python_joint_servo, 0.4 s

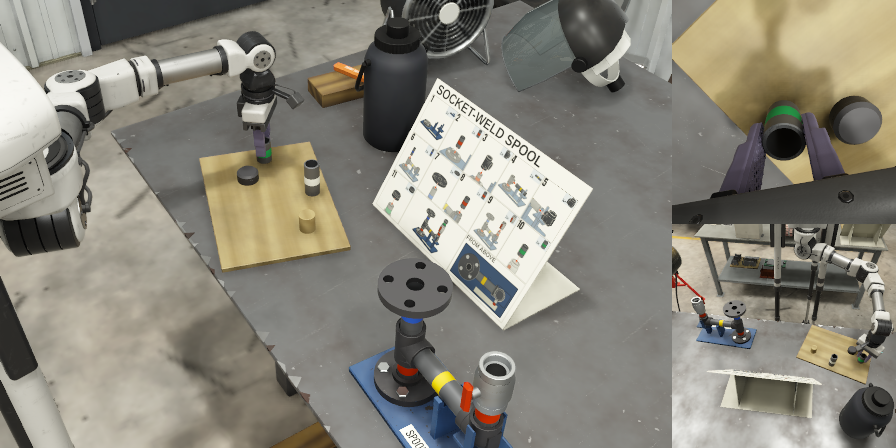R joints -63 84 91 75 95 87 38, 791 262 54, 0 -1 -100, -77 -64 1, 32. Torso joints 617. Base. Camera 13 -904 1045, 48 58 -66, 76 -65 -1
arm.servo_j([-1.105, 1.462, 1.587, 1.310, 1.665, 1.527, 0.666])
arm.gripper.move(0.032)
torso.move(0.617)
base.move(0.000, 0.000, 0.000)

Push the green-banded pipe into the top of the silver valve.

arm.servo_j([-1.117, 1.546, 1.527, 1.453, 1.595, 1.610, 0.539])
arm.gripper.move(0.000)
